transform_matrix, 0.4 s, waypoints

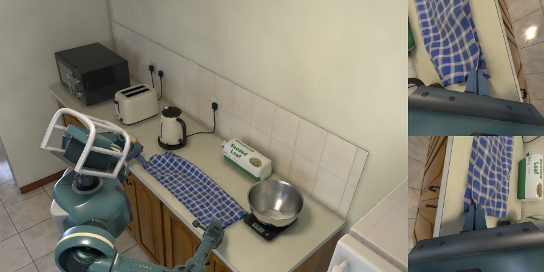R 498 160 29, 16 76 -64, 30 58 76, 2. L 146 653 26, 61 -6 -79, -79 -3 -61, 2. Camera 351 -957 1321, 6 82 -57, 100 -6 2
right matrix: -0.941 0.299 0.156 0.498 0.309 0.578 0.756 0.160 0.136 0.759 -0.636 0.029; gripper: 0.002
left matrix: -0.012 -0.792 0.611 0.146 -0.998 -0.030 -0.059 0.653 0.065 -0.610 -0.790 0.026; gripper: 0.002

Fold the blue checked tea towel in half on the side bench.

right matrix: -0.943 0.294 0.156 0.497 0.306 0.581 0.754 0.159 0.131 0.759 -0.638 0.027; gripper: 0.000
left matrix: -0.018 -0.792 0.610 0.143 -0.998 -0.024 -0.061 0.655 0.063 -0.610 -0.790 0.026; gripper: 0.000
